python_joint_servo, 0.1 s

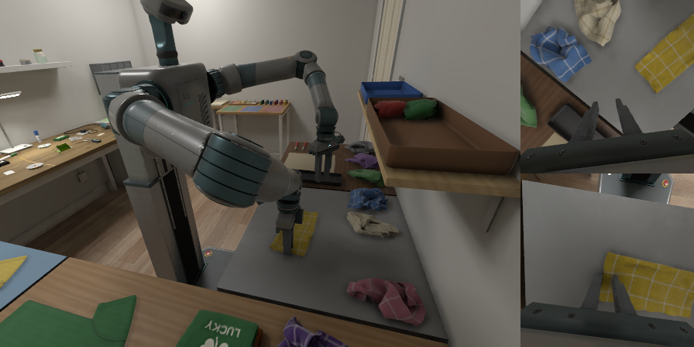R joints 88 33 -124 118 -110 58 -89, 478 -158 773, 0 3 -100, 1 100 3, 24. L joints 100 35 -124 109 -91 61 32, 561 192 862, 0 0 -100, -64 -77 0, 41. Torso joints 724. Camera 591 -769 1377, -27 85 -46, 96 28 -5
right.servo_j([1.541, 0.584, -2.164, 2.051, -1.912, 1.020, -1.559])
right.gripper.move(0.024)
left.servo_j([1.754, 0.606, -2.166, 1.904, -1.586, 1.059, 0.561])
left.gripper.move(0.041)
torso.move(0.724)

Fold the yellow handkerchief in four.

right.servo_j([1.535, 0.575, -2.161, 2.044, -1.911, 1.017, -1.557])
right.gripper.move(0.016)
left.servo_j([1.754, 0.606, -2.165, 1.903, -1.585, 1.059, 0.560])
